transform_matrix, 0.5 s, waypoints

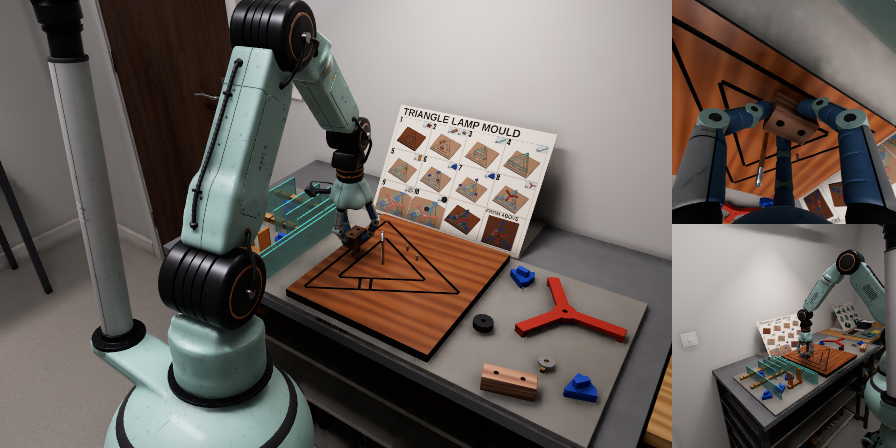R 433 83 88, 1 0 -100, 100 1 1, 34, tips 0 -23 146, 21 13 147, -23 13 147. Base. Camera -403 -551 756, 66 54 -52, 61 -79 -5
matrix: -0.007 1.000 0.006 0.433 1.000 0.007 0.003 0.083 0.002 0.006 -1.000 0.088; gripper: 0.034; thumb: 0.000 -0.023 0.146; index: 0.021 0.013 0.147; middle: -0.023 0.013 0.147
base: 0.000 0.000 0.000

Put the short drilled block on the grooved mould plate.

matrix: 0.001 1.000 -0.006 0.433 1.000 -0.001 0.004 0.085 0.004 -0.006 -1.000 0.074; gripper: 0.019; thumb: 0.000 -0.019 0.144; index: 0.011 0.009 0.143; middle: -0.013 0.010 0.143
